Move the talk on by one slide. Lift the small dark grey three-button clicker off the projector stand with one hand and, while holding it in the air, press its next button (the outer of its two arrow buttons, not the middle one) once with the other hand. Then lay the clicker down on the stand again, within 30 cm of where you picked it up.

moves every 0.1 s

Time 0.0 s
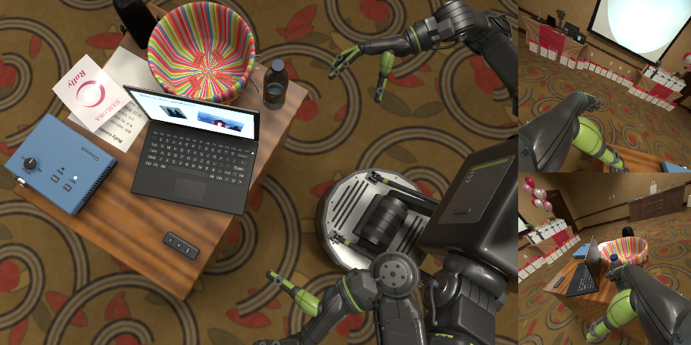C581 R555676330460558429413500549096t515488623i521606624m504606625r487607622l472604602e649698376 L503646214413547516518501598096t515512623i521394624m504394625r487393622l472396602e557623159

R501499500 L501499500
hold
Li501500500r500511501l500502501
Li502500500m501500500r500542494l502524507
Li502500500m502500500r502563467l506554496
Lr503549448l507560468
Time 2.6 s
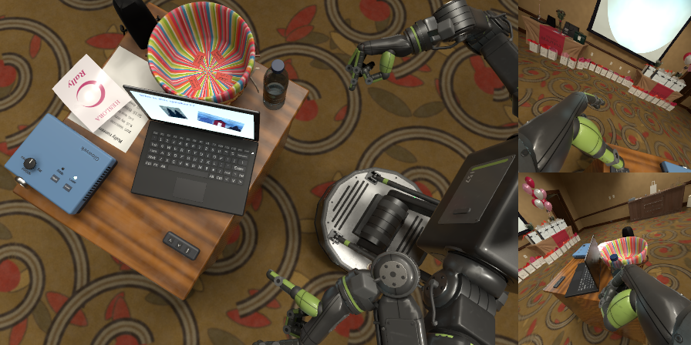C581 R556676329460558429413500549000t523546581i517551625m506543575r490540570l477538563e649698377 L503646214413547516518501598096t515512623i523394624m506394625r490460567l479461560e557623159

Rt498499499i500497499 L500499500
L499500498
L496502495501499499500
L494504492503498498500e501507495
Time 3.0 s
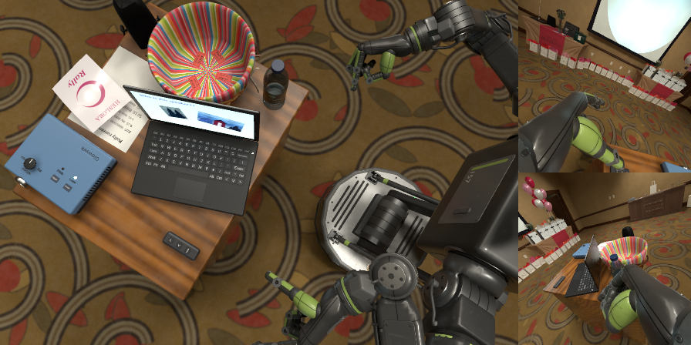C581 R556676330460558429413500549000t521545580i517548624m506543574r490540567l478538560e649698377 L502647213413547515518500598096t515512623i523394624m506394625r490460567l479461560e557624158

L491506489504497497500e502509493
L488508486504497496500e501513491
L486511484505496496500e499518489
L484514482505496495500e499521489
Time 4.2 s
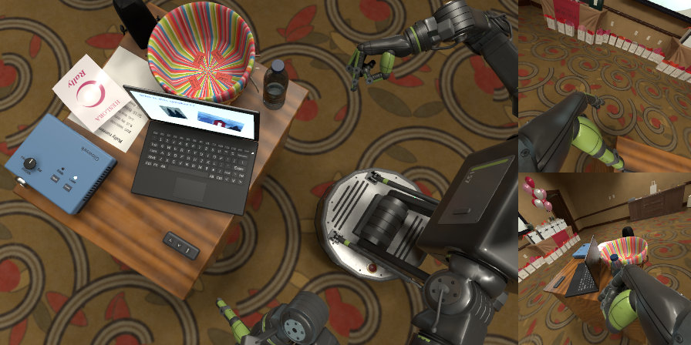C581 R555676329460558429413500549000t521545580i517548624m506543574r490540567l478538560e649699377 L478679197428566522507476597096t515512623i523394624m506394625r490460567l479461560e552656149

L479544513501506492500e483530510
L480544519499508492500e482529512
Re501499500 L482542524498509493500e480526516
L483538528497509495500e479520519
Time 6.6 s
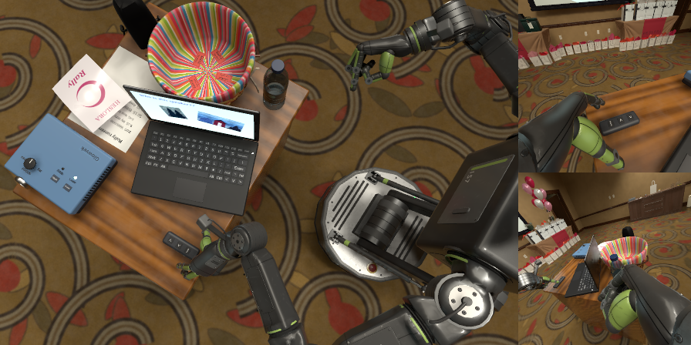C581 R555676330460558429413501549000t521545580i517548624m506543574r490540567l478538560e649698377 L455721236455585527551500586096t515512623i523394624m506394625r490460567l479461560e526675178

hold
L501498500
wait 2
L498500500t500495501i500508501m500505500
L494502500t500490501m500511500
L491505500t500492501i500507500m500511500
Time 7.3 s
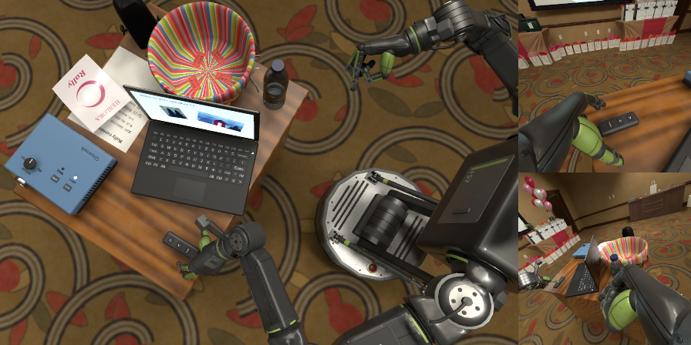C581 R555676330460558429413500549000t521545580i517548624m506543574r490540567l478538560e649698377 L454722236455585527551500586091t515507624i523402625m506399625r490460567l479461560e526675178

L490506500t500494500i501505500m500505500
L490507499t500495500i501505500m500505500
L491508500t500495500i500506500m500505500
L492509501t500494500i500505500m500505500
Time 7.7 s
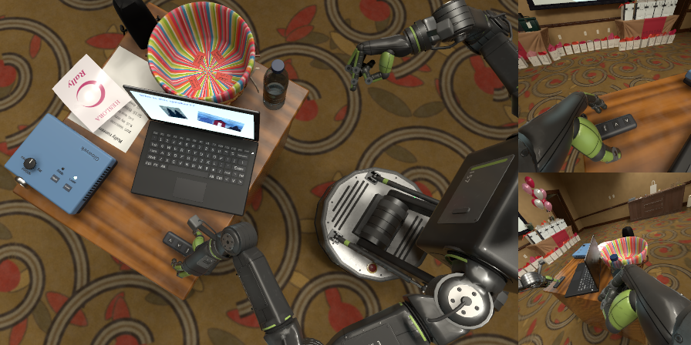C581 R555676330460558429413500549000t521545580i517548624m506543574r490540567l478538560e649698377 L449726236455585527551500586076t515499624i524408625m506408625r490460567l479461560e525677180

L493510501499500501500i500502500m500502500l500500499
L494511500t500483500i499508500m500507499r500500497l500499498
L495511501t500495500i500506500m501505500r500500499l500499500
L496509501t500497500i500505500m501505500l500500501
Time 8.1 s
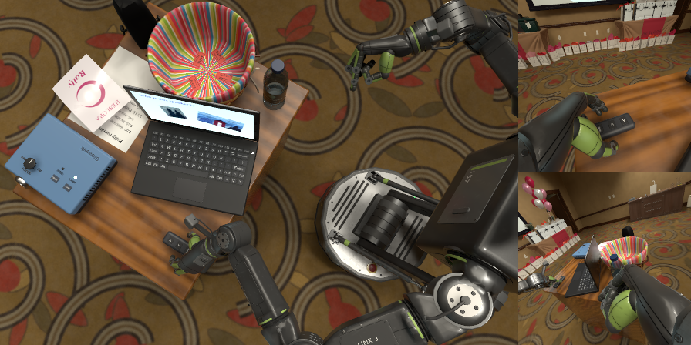C581 R555676330460558429413500549000t521545580i517548624m506543574r490540567l478538560e649698377 L446731236454585527551501586056t515487625i523416625m506415625r490460565l479461559e524679183

L498507501t500495499i500503500m500503500l500500501
L500505500t501482498i499508500m500508499r500500498l500500498
L500503500t500496500i500503500m500503500r500500501l501500500
Lt500505501m500501501r500500501l500500501
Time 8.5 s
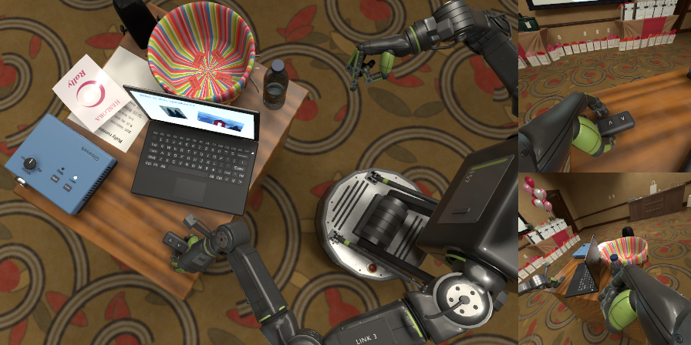C581 R555676330460558429413500549000t521545580i517548624m506543574r490540567l478538560e649698377 L445734236454585527551501586040t516477623i523422625m506421625r490460565l479461558e524680184

Lm500499501
L501499500
L501499500
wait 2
Lt500487500i500512500m500512500
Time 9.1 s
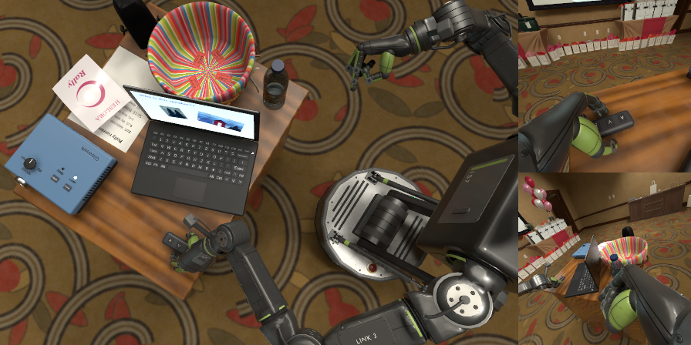C581 R555676330460558429413500549000t521545580i517548624m506543574r490540567l478538560e649698377 L445734236454585526551501586050t515486625i523421625m507420625r490460566l478461560e524680184

hold
Lt500488500i500512500m500513500
Lt500493498i500502499m499501499l501500499
Lt502479494i499507498m499506497r500500497l501500498
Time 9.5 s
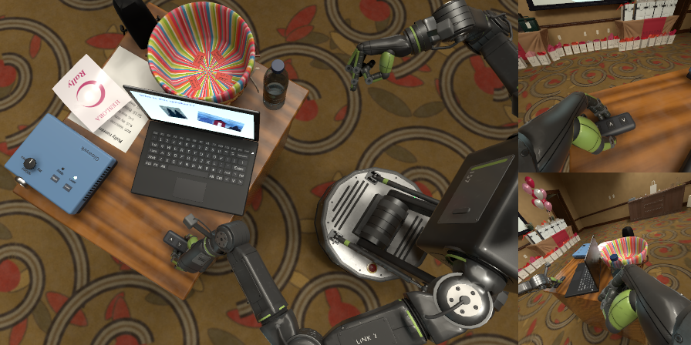C581 R555676330460558429413500549000t521545580i517548624m506543574r490540567l478538560e649698377 L445734236454585526551501586034t515479625i524429626m507429626r490460566l478461560e524680184

Lt503467488i498513496m499512494l501500497
Lt504466487i498517495m499515494r500500497
Lt503469489i498518495m499517494r500500497l501500497
Lt502476493i499515497m499514496r500500497
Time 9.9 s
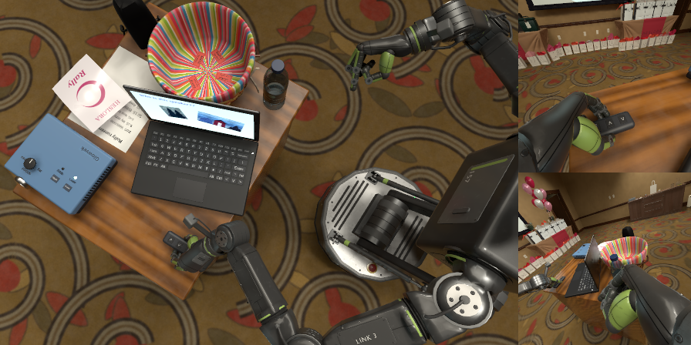C581 R555676330460558429413500549000t521545580i517548624m506543574r490540567l478538560e649698377 L445734236454585527551501586032t515475624i524428625m506428625r490460562l479460556e524680184

Lr500500497l500500498
Lm500513496r500500497l500500498
R496497497502499501500 L502493501t502475492i498514496l500500498
R486494492505497503500 L503483503
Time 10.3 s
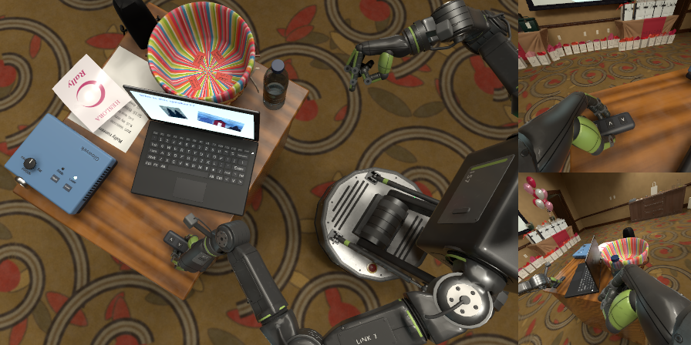C581 R554676329460559430413499548000t521545580i517548624m506543574r490540567l478538560e648698377 L445732237454585526551501586032t515476624i524429626m507429625r490460559l479460553e524680184

R476491486508496505500 L505472508501504501500r500499498l500499498
R468488482511495507500 L510465513501510502500
R463487480512493508500 L514463518500515503500t504471490i498515496m499514495
R462487479513493508500 L516464521500517503500t504468488i498517495m499516494r499498499l500499499
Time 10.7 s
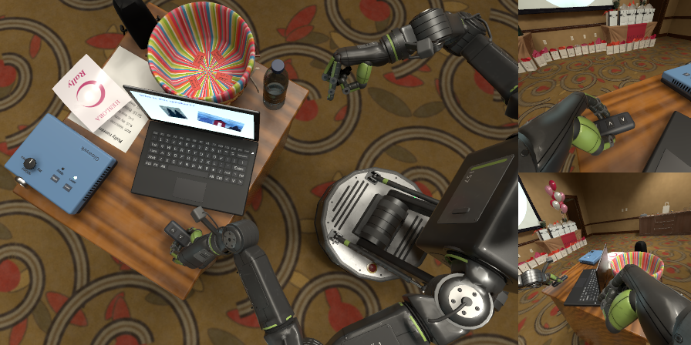C581 R539671321460566436409483539000t521545580i517548624m506543574r490540567l478538560e632695374 L450718243456583534564502577032t515476624i523429625m507429625r490459557l478459552e525676180

R462487479513494509500 L517467523500518503500t504465487i498519495m499517494
R462487479512494509500 L518468525501518504500
R462489480512493509500 L519469526501518504500r500499499
R462489480513493508500 L520470528501518504500
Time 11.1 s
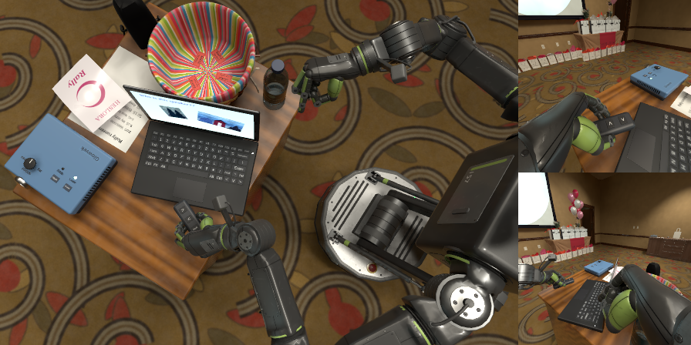C581 R522667313458572444409466524000t521545580i517548624m506543574r490540567l478538560e615690368 L457705254462581545582506557032t515476624i524429626m507429625r490458556l478459551e526672176

R462490480513494508500e466487479 L520472528500518504500
R461490480513494509500 L520472528500518504500
R461492480512494509500e474481482 L520472528501518503500
R462494480512493509500e477473485 L521473529501518503500
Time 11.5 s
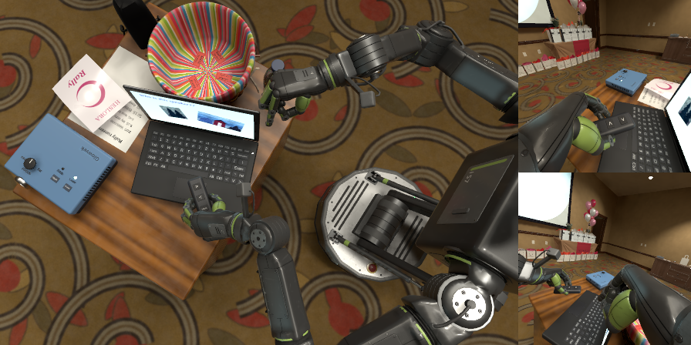C581 R504664304455577454412453507000t521545580i517548624m506543574r490540567l478538560e602682359 L466694266471579554594511533032t515476624i524429626m507429625r490457556l478459551e526669176

R462496480512493509500e479470485 L521474529501518504500
R461498481512494509500e479469482 L521474530500518504500
R464501483512495508500e483470482 L519476527500517503500
R470505487510495508500e486478483 L517479524501515503500
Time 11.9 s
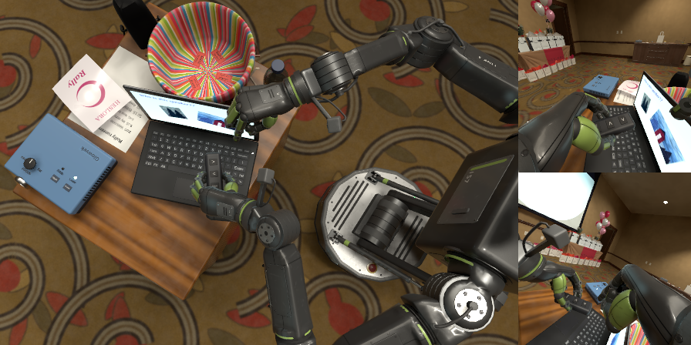C581 R487664296450579464418443489000t521545580i517548624m506543574r490540567l478538560e594669352 L474684279482578560598516508032t515476624i524429626m507429625r490457556l478459551e525667178

R478508491508496507500e490488486 L514483519501511503500
R487510496505497504500e493496490 L511488514500508502500
R494507498503498503500e496497495 L507492509500505501500
R498503500e498498498 L504496504t505465486i498519494
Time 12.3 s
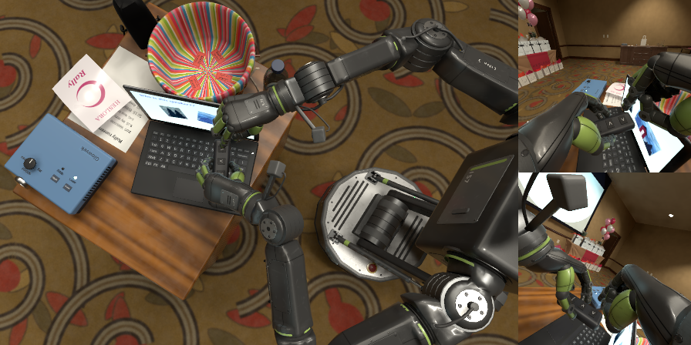C581 R481668294447578467422440482000t521545580i517548624m506543574r490540567l478538560e591665348 L478680284487577562598519498032t515476624i524429626m507429625r490457556l478459551e524666180

R501500500e498497498 L502497501501501500500
hold
hold
hold
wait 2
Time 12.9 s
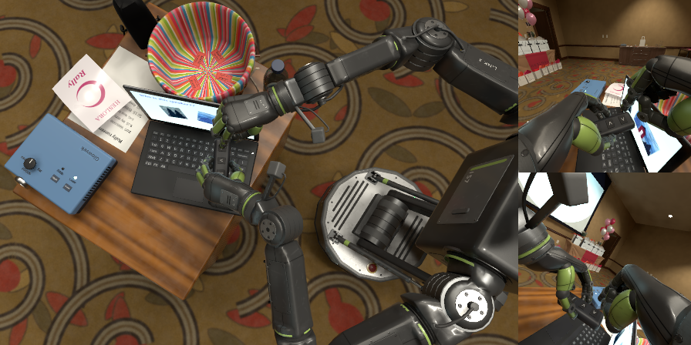C581 R481668294447578467422440482000t521545580i517548624m506543574r490540567l478538560e591664348 L478679284487577563598518498032t515476624i524429625m507429625r490457556l478459551e524666180

R503498501
R504498501
hold
hold
hold
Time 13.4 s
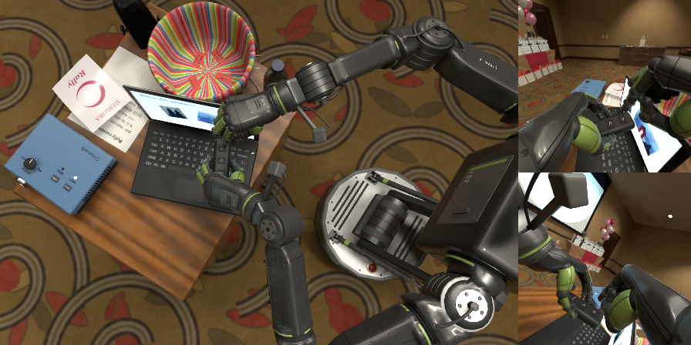C581 R482668294447578467422440482000t521545580i517548624m506543574r490540567l478538560e591665349 L478679284487577563598518498032t515476624i524429625m507429625r490457556l478459551e524666180

R501507500
R500515500
R500517501
R499515502
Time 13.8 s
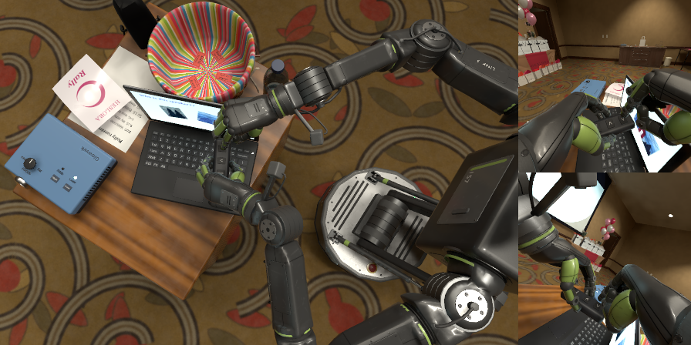C581 R481673294447578467422440482000t521545580i517548624m506543574r490540567l478538560e591667349 L478679284487577563598518498032t515476624i524429625m507429625r490457556l478459551e524666180

R500511502
R500508501e499499499
hold
R502499500
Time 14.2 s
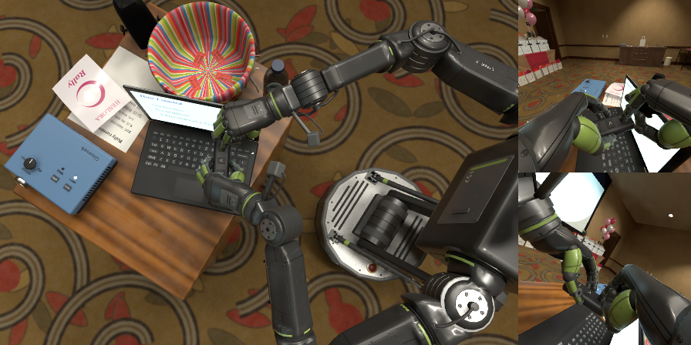C581 R480677294447578467422440482000t521545580i517548624m506543574r490540567l478538560e591668349 L478679284487577563598518498032t515476624i524429625m507429625r490457556l478459551e524666180

R503494500e499492500
R504487499
R505481498
R506480497
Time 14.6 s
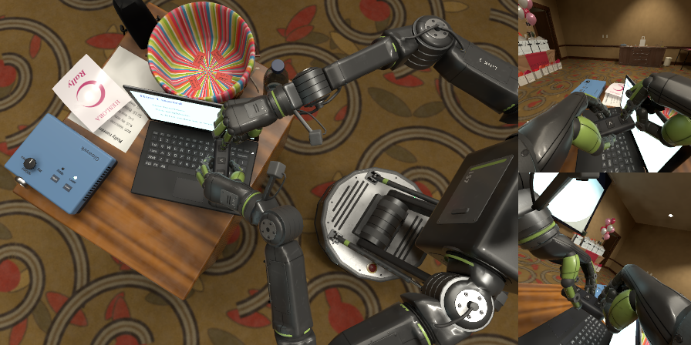C581 R481673294447578467422440482000t521545580i517548624m506543574r490540567l478538560e591664349 L478679284487577563598518498032t515476624i524429625m507429625r490457556l478459551e524666180

R504487498
hold
hold
hold
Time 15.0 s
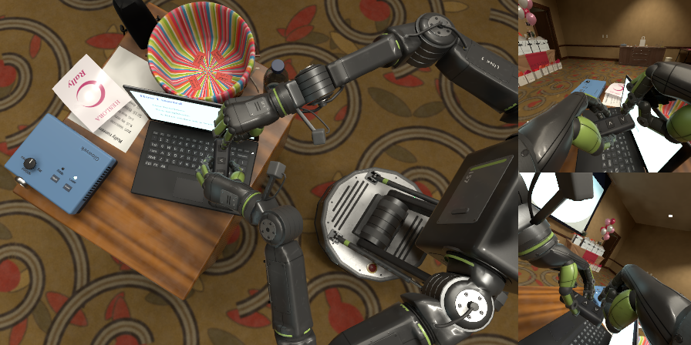C581 R482670293447578467422440482000t521545580i517548624m506543574r490540567l478538560e591663349 L478679284487577563598518498032t515476624i524429625m507429625r490457556l478459551e524666180

R509487501 L497499493499498500500
R517477502 L491501484499495499500
R526475504 L482503471499490497500
R532481507 L475507461499486496500e508498484
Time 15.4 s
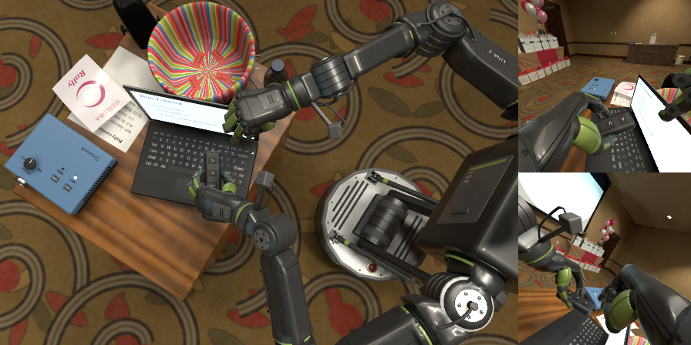C581 R489662295447578467423439482000t521545580i517548624m506543574r490540567l478538560e595659354 L472681275483578560598515508032t515476624i524429625m507429625r490457556l478459551e525666177

R536485510 L472510457499485496500e510498484
R536489511 L472513458498486496500t505468489i497518495m499515495
R533492510 L473519459498485496500t504472491i498516496m499514496r500499500
R528494509 L474523460498485496500t503475492i498514496m499512496
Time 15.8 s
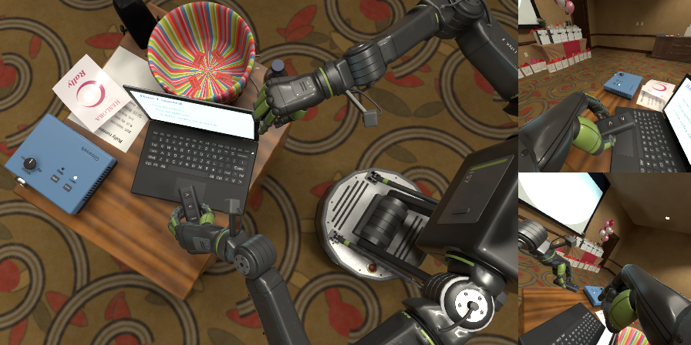C581 R504658299446578467423439482000t521545580i517548624m506543574r490540567l478538560e604658364 L459689257475580554595509529032t516476624i523429626m507429625r490457556l478459551e529666171

R521496506 L476528463499485496500
R515497504 L478533466499485497500
R508499502 L482539471498485497500t502473492i499515496
L485543476498485496500
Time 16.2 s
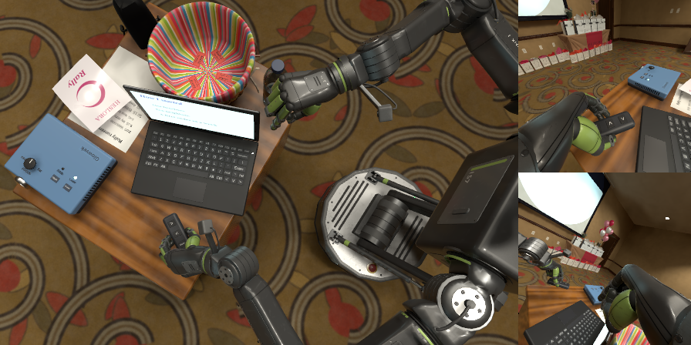C581 R508657301447578467423439482000t521545580i517548624m506543574r490540567l478538560e609658367 L449705242469583547587505549032t516476624i523429625m506429625r490457556l478459551e530669169

L488546482499485496500t503469490i499517495m500514495
L492548486499486497500t503466487i498519494m499515494
L496544490499491498500t503464486m499516494
L498536494e496508508
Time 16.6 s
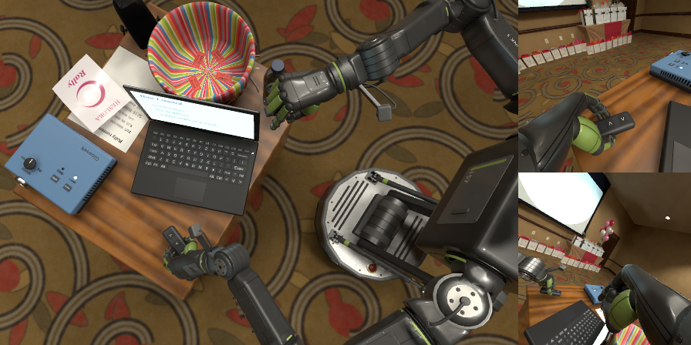C581 R508657301447578467422440482000t521545580i517548624m506543574r490540567l478538560e609658367 L445725237466585541578501563032t516476624i523429625m506429625r490457556l478459551e529675173

L500528497
L501519499t503468489i498517495m500514495
L501512500t503470489
L501507500t502475492i499514496m500511496
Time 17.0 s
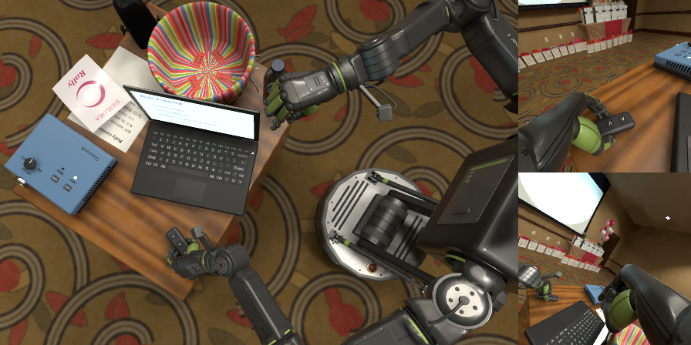C581 R508657301447578467422440482000t521545580i517548624m506543574r490540567l478538560e609658367 L444733236466585541578501563032t516476624i523429625m507429625r490457556l478459551e528677174

hold
Lt502474492
L502499500i498513497m499511497
hold
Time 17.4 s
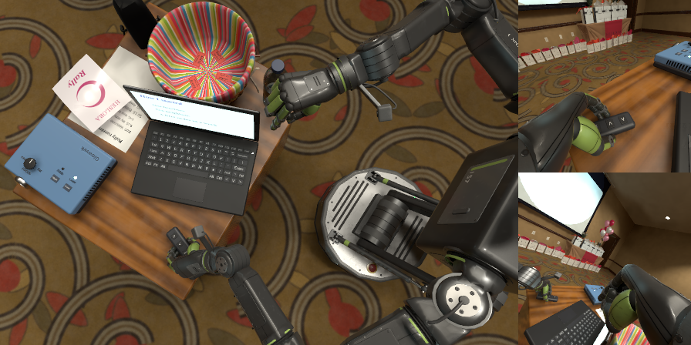C581 R508657301447578467422440482000t521545580i517548624m506543574r490540567l478538560e609658367 L445734236466585541578501563032t515477624i524429625m507429625r490457556l478459551e528677174

hold
Lt502473492i498515496m499512496
Lt503470490i498517495m499514495
R501498499 Lt503466488i498518495m499516495
Lt504465487i498519494m499516494
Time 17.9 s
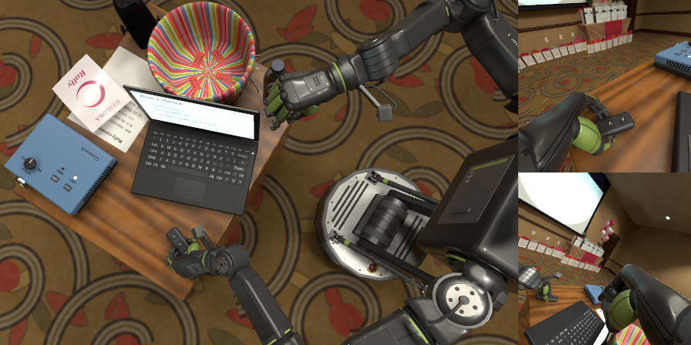C581 R508657300447578467422440482000t521545580i517548624m506543574r490540567l478538560e609657367 L445734236466585541578501563032t515476624i523429625m507429625r490457556l478459551e528677174

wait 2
Lt501481495i499510498m500508498
Lt500499500i500500501m500500501
Lt500502500i500498500m500498500
Lt500503500i500496500m500496500
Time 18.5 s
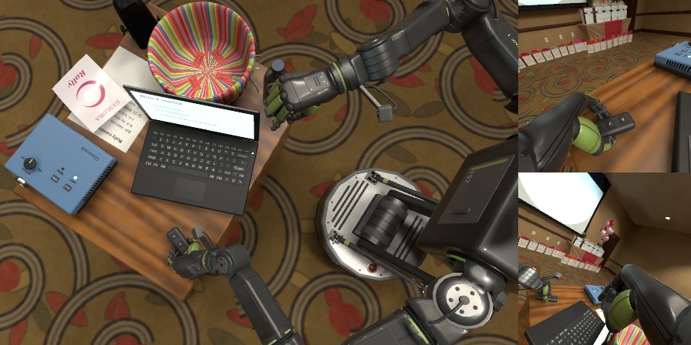C581 R508657300447578467422440482000t521545580i517548624m506543574r490540567l478538560e609657367 L445734236466585541578501563035t515479625i523428626m507429625r490457556l478459551e528677174

Lt500508500i500492500m500492500r500501502l500501501
Lm500491500r500504504l501503503
Lt500504500i501497500m499491501r500501505l501502505
Lm499493501r500501503
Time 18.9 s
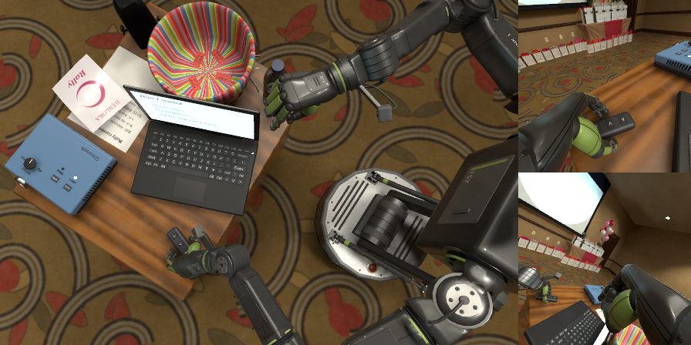C581 R508657300447578467422440482000t521545580i517548624m506543574r490540567l478538560e609657367 L445734236466585541578501563050t515486625i523421626m507421625r490459560l479461554e528677174

L501495500t500502500i500498500m499492501r500499504l500500502
L502488499i500498500m499492500l500500502
L503477498t500504500i500495500r500500503
L504467496m500501500l500500502
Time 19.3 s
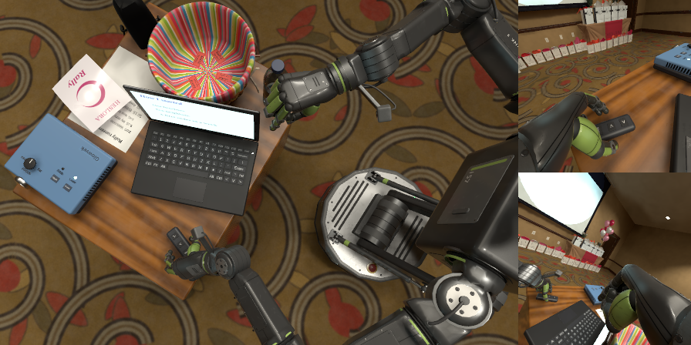C581 R508657300447578467422440482000t521545580i517548624m506543574r490540567l478538560e609657367 L445730235466585540578501563057t515488625i524419626m506413625r490459564l478461557e529675173

L506459494t500505500i500495500m501500500r500500502
L508455492r500501502l501500502
L509457491t500506500i500495500m500496500
L509463491m500497500
